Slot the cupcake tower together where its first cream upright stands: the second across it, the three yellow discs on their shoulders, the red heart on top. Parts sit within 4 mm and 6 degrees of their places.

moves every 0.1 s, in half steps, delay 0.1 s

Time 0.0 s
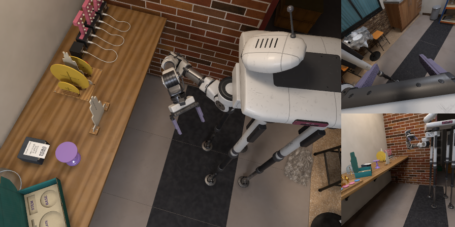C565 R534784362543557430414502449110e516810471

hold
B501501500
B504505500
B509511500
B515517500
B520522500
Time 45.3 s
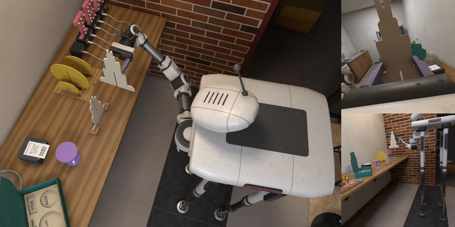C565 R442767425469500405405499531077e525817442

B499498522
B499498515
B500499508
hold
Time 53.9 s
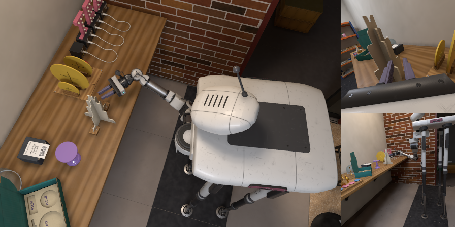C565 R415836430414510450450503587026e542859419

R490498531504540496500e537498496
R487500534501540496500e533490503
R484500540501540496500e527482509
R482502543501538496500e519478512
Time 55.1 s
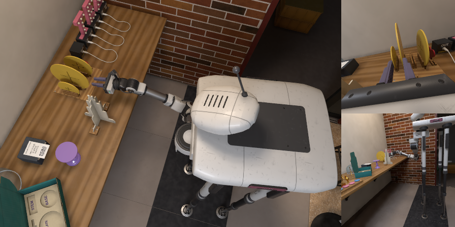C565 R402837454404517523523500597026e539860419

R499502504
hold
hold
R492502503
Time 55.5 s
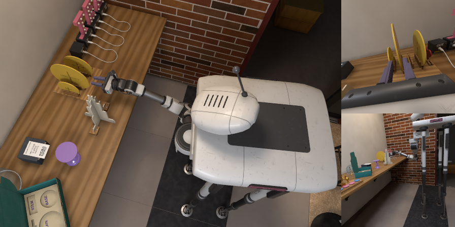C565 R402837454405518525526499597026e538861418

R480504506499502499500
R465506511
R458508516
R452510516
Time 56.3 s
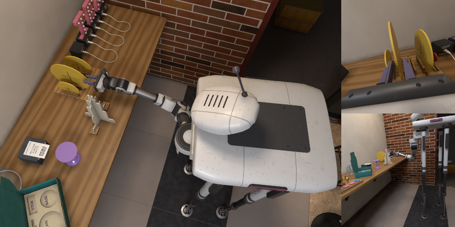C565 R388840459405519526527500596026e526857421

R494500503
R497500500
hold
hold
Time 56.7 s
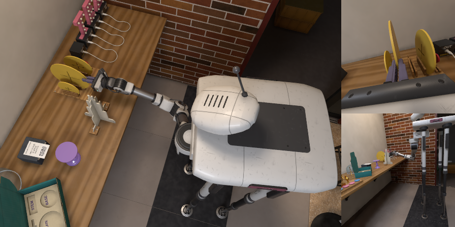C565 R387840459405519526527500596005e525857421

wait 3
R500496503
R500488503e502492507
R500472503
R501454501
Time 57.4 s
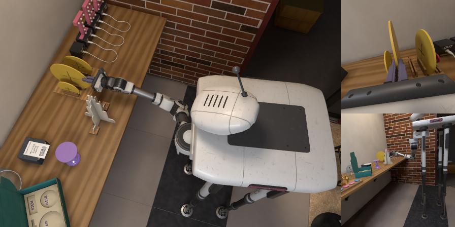C565 R387839459405520526526500596005e525855423

R503438500
R506426500
R513412498
R517404497e501458525
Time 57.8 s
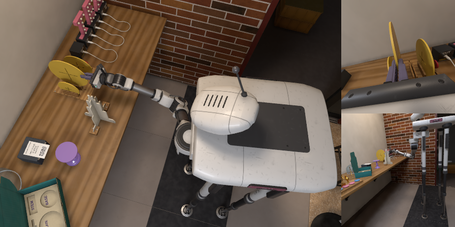C565 R387826459406519527527500596005e524850426

R522400494e507450528
R529398492e511450527
R534402490500500503500e514454524
R534410490
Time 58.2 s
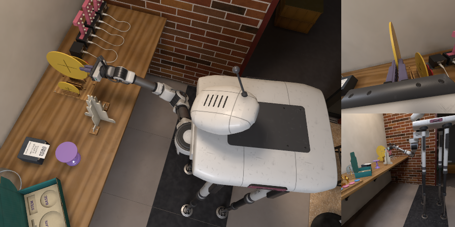C565 R392806458406519527527499596005e526839432

R528432493
R520454494
R508480497
R503492500
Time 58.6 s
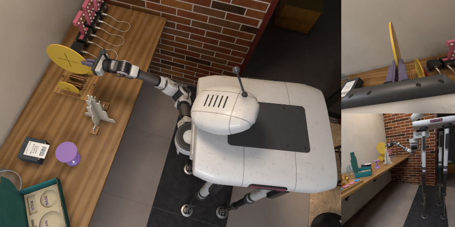C565 R398794456406519527527500596005e527834434

R500498500
hold
hold
R500498500494500503500
R501494501489500506500
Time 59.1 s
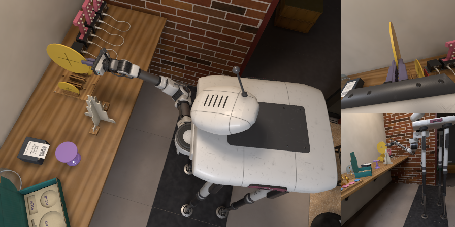C565 R398794456406519527527501596005e527834434

R501488501479500508500
R501484499472500509500
R501478496466500512500
R503476491465500514500
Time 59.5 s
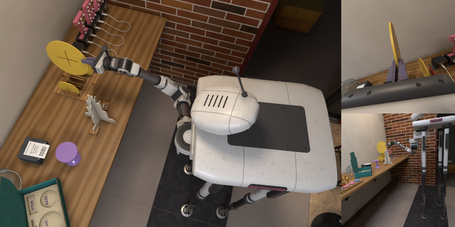C565 R398791456404518523527520594005e525835434

R505474488465502514500
R506476481464500515500
R509476476464500515500
R515478473462500514500
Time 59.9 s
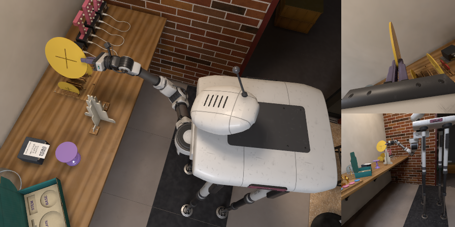C565 R399786453403514520524546586005e523838432

R519482465464500513500
R523484461464500513500
R527490457464500513500e504526487
R531494452464498513500
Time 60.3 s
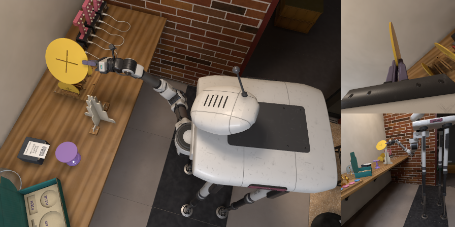C565 R403783446402512517520565573005e522842430

R536502449464498513500
R542506443464498513500
R546514439462500511500
R552520436462498511500
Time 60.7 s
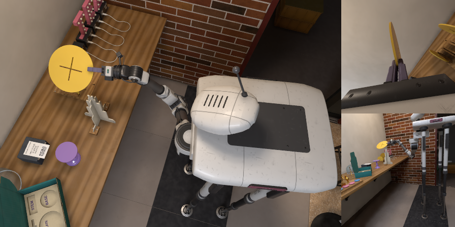C565 R412784434401507513513585551005e524853424

R553528437462498511500
R555534442462498511500
R549540447464498510500
R545544452465498508500
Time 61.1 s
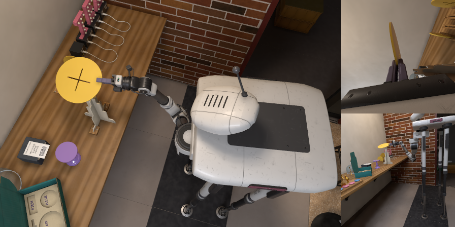C565 R422789423401504511507595529005e526863416

R538542459469498510500e519560427
R533538465473500508500e515554429
R526530472480500506500
R519522477485500505500
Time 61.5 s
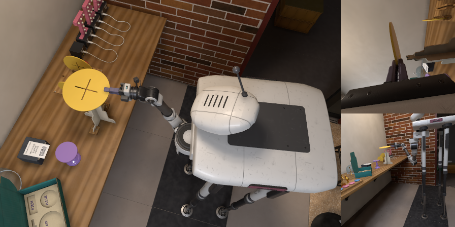C565 R430797415400501510501600509005e530876402

R514514483489498503500
R508510488
hold
R500502500499500501500
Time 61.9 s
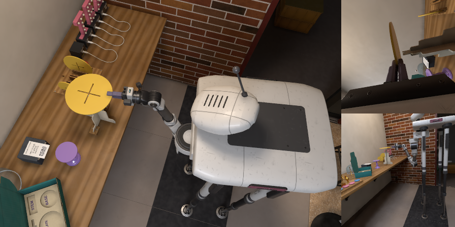C565 R432800412400500509500600502005e530881394

hold
R500498500
hold
hold
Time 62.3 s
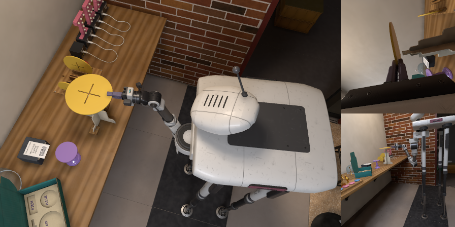C565 R432800412400500509500600501005e530881394

hold
R500510497
R500518497
R500518497
R500512497
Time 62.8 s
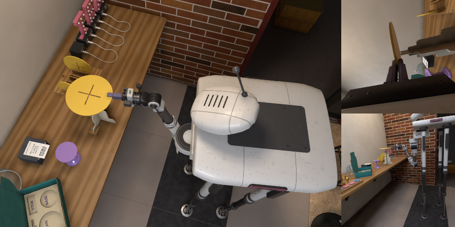C565 R432803412400500509500600501005e530883390

R500508494
R497506492
R500504497
R502504504499500499500
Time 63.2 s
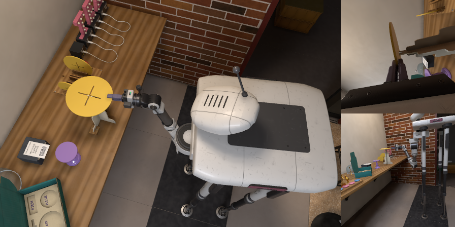C565 R432804411400498509498600502005e529885387

R503504511
R503504514
R502504504
R498502493
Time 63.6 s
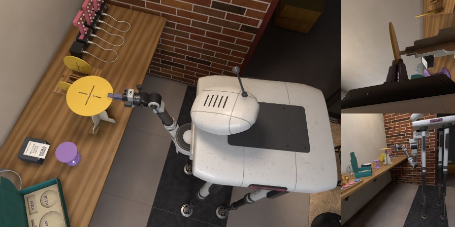C565 R433805413400499509499600501005e530885387

R497502489
R499506499
R501514501
R501520501
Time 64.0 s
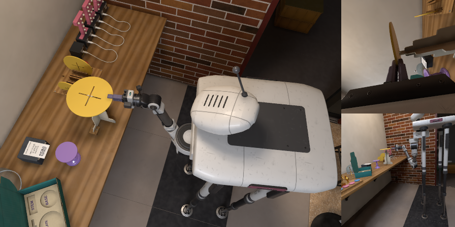C565 R432806412400499509500600501005e529886384

R500524500
R499524499
R500520500
R500512500
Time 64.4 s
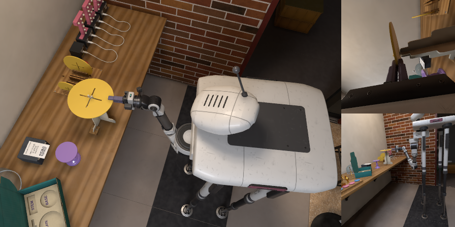C565 R432811412400499509499600501005e529888377

R494508503
R490504502
R496504502
R507504498
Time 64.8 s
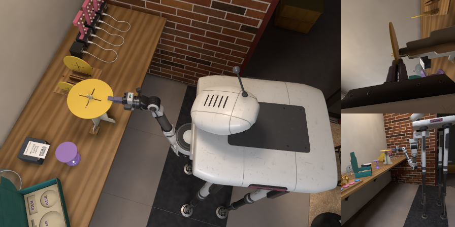C565 R431812412400498510498600501005e528889375

R514504497
R513504495
R500504500
R492502503
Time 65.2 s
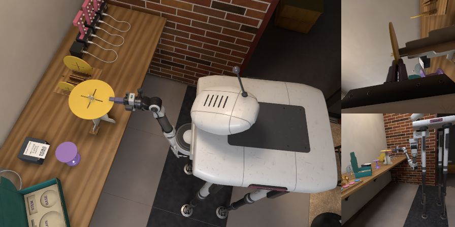C565 R433812412400499510499600501005e529889374

R492502503
R500504500
R501504499
hold
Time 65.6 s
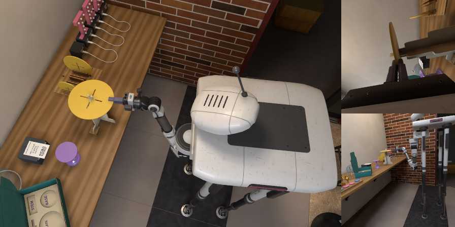C565 R432813412400499509499600501005e528889374

hold
hold
R500510500
R500522500
R500528500
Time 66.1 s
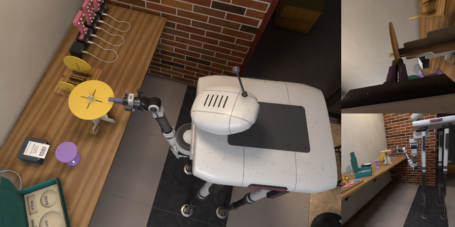C565 R432815412400499510499600501005e528890370

R500526500
R500520500
R500514500
R500508503501496501500
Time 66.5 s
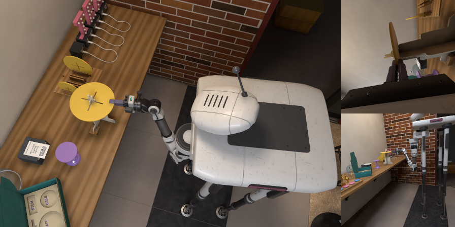C565 R432820412400499510499600501005e527891364

R500506506501494501500
R500504503500498500500
R500504497499504499500
R498504493499508499500
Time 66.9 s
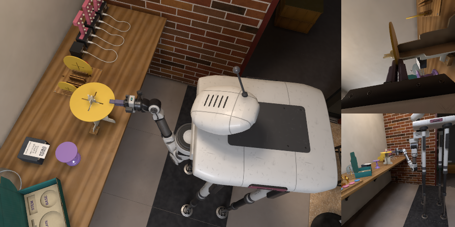C565 R432820412400498509498600501005e527891362

R500504492499510499500
R499504499500502497500
R500502506500492500500
R500504506
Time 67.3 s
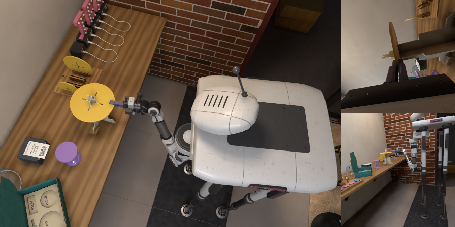C565 R432821412401499511499600501005e526892360

R501504501501500501500
R500504497
hold
R500500500499500501500
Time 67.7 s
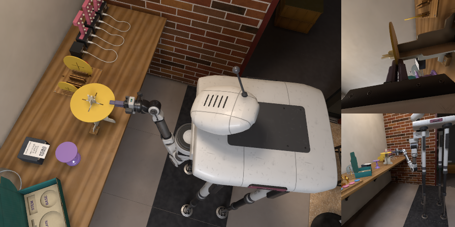C565 R432822412401499510499600502005e527892360

hold
hold
R500520500
R500542500
R500562500
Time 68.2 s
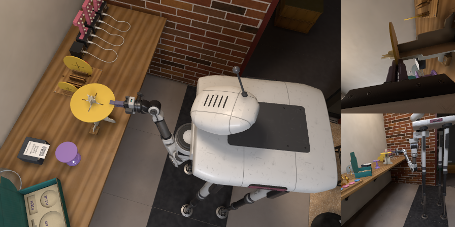C565 R432823412401499510499600501005e526892359

R500566500e479498414
R500564500
R500554500
R500538500
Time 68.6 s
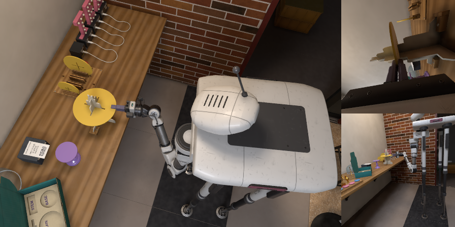C565 R432837413401499510499600501005e522892340

R500520500
R500508503500496500500
R500504503
R500504503
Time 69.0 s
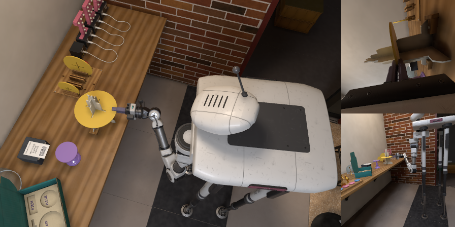C565 R432841413400499510499600501005e522891338

R500504500500502500500
R500504497500506500500
R498504496
R500502500
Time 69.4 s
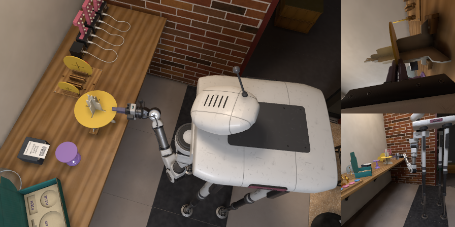C565 R432841413401498511498600501005e522891336

R500502503500496500500
R500504503
R500504500
R500504500
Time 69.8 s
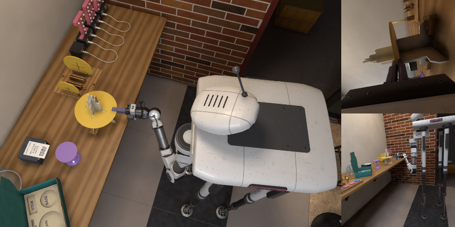C565 R432842413400499510499600501005e522891337

hold
R500500500
hold
hold
R500510500
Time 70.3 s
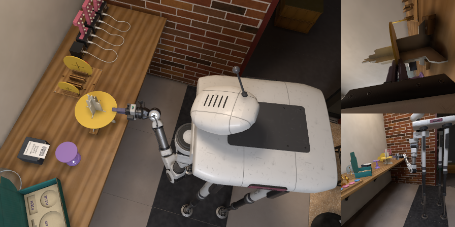C565 R432843413400499510499600501005e522891336

R500524500
R500542500
R500554500e489490459
R500560500
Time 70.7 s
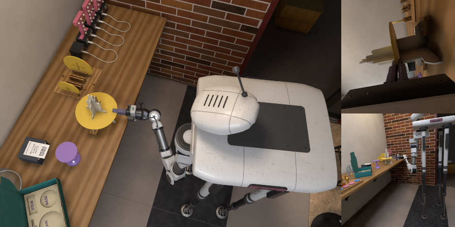C565 R432847413400499510499600501005e522890333

R500560500
R500554500
R500542500
R500528500
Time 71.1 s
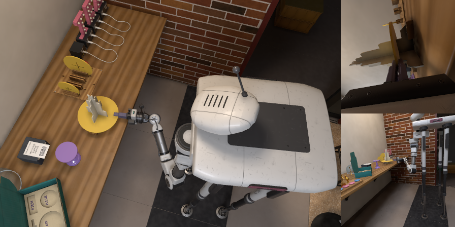C565 R432859413401499510499600501005e520889326

R500516500500500500517
hold
hold
hold
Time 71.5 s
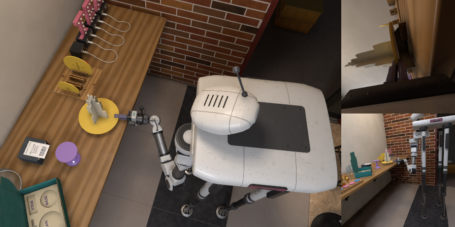C565 R432863413401499510499600502010e521888325

hold
hold
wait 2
R507500498
R515500498
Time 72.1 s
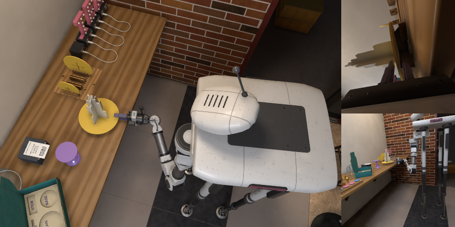C565 R432863413401499510499600501022e521888325

R532500497e492494482
R545500496501500499504e491494481
R551494495508498494500e497498492
R542488499514494488500e506506514
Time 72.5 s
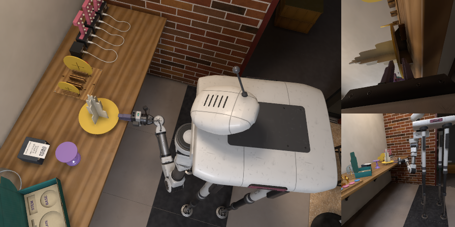C565 R439863413401500510500600502022e519887322

R527476509522490482500e514514549
R508466518526488478500
R490452529529486475500
R480442536529486475500
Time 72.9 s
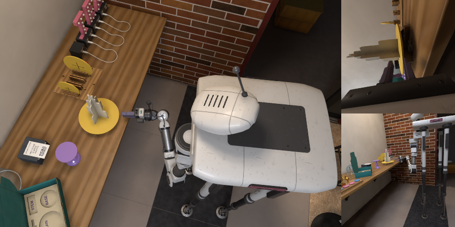C565 R443857415401514504514597521026e524891336

R472434545530486476500
R466430551530486476500
R459430555530486476500
R457432561530486476500
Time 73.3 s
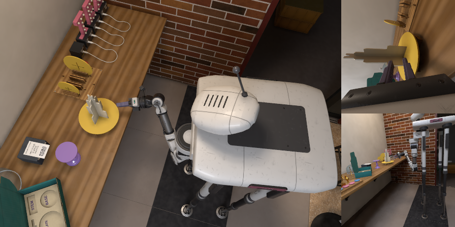C565 R437845423404529499526588540026e528891363

R453438568530486476500
R449442575530486476500
R445446580530486479500e484400643
R442452583530486479500
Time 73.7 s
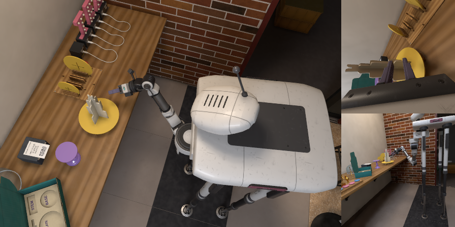C565 R426832439412547497535570563026e527872406

R441460584530486479500
R438466587533486479500
R438472590533486479500
R438480590533486479500
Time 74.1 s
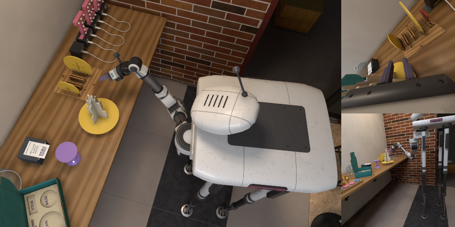C565 R413825456420560501537548580026e520851425

R438488590532486480500
R438496587532486480500
R441506581533486479500
R445516574533488479500
